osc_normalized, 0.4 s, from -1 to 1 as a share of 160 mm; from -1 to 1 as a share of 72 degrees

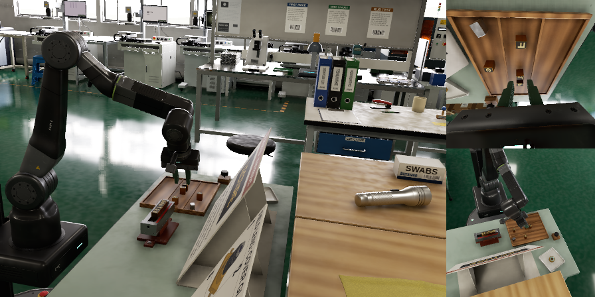R 498 133 61, -4 44 -89, -100 -9 0, 26. Camera 833 -1041 577, -17 93 -32, 98 19 6

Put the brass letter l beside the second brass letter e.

[0.002, -0.007, -0.064, 0.000, 0.000, -0.007, 0.52]
